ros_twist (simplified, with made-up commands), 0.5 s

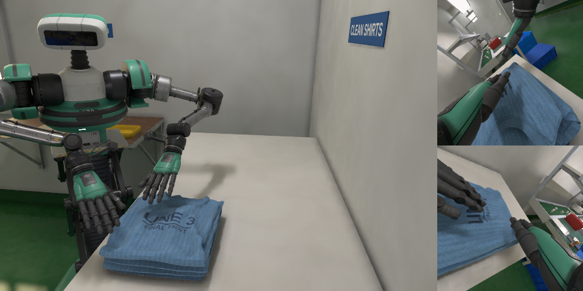R 530 -40 96, 2 8 -100, 99 13 3, 29, tips 56 104 74, 27 143 97, 4 153 102, -18 145 98, -40 124 85. L 484 144 101, 11 -10 -99, -75 65 -15, 29, tips 55 -104 74, 27 -143 97, 4 -153 102, -18 -145 98, -40 -123 85. Base. Camera 1398 -137 589, -84 44 -32, 47 88 0

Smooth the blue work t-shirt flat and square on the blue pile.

right_twist: {linear: {x: 0.020, y: -0.016, z: -0.071}, angular: {x: 0.00, y: 0.00, z: 0.00}}
right_gripper: {position: 0.029}
right_thumb: {thumb_x: 0.000, thumb_y: 0.000, thumb_z: 0.000}
right_index: {index_x: 0.000, index_y: 0.000, index_z: 0.000}
right_middle: {middle_x: 0.000, middle_y: 0.000, middle_z: 0.000}
right_ring: {ring_x: 0.000, ring_y: 0.000, ring_z: 0.000}
right_little: {little_x: 0.000, little_y: 0.000, little_z: 0.000}
left_twist: {linear: {x: -0.022, y: -0.065, z: -0.032}, angular: {x: -0.04, y: -0.06, z: 0.00}}
left_gripper: {position: 0.029}
left_thumb: {thumb_x: 0.000, thumb_y: 0.000, thumb_z: 0.000}
left_index: {index_x: 0.000, index_y: 0.000, index_z: 0.000}
left_middle: {middle_x: 0.000, middle_y: 0.000, middle_z: 0.000}
left_ring: {ring_x: 0.000, ring_y: 0.000, ring_z: 0.000}
left_little: {little_x: 0.000, little_y: 0.000, little_z: 0.000}
cmd_vel: {linear: {x: 0.000, y: 0.000}, angular: {z: 0.000}}
